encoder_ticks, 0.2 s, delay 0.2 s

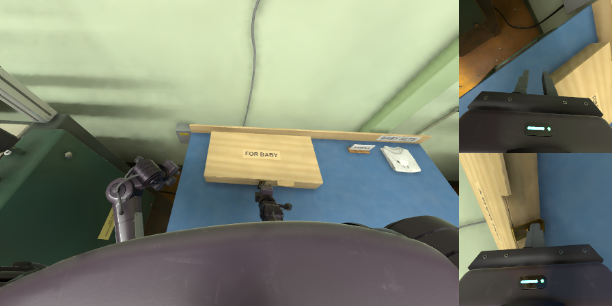R joints -39 -4 -10 105 18 -19 -93, 372 -195 43, 73 -12 -68, -67 11 -74, 0. L joints -13 -3 13 119 -63 -80 -85, 422 208 163, 37 -7 -93, 64 -70 31, 28. Torso joints 886. Base. Head -6 57. Camera 121 -6 784, 54 -5 -84, -10 -100 0
1610,2006,1938,3248,2250,1836,995,0,1905,2015,2197,3398,1337,1138,1079,28,886,0,0,2048,1983,2700

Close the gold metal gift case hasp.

1617,2008,1938,3229,2247,1869,1003,0,1905,2015,2197,3398,1337,1138,1079,28,886,0,0,2048,1983,2700
